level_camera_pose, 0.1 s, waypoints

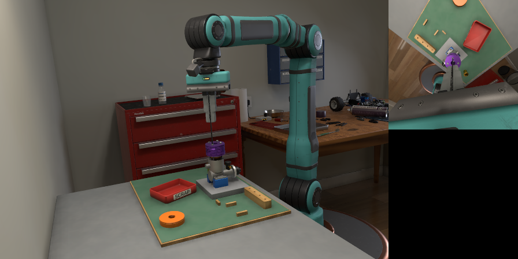R 34 152 878, 0 100 0, -97 0 24, 2. Camera 372, -2 20 98, 100 8 0
R508538469500600500403500524002

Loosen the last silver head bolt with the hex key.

R508538469500600500400500493000
